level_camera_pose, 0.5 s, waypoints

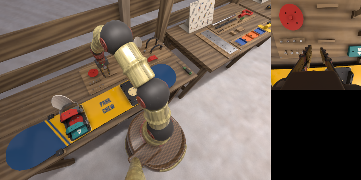R -255 783 590, 1 100 1, 85 -1 53, 32. Base. Camera 867, 0 88 48, 100 0 0
R436696397501600501585499553032 B500500500

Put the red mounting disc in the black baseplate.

R398697412500600501584499554032
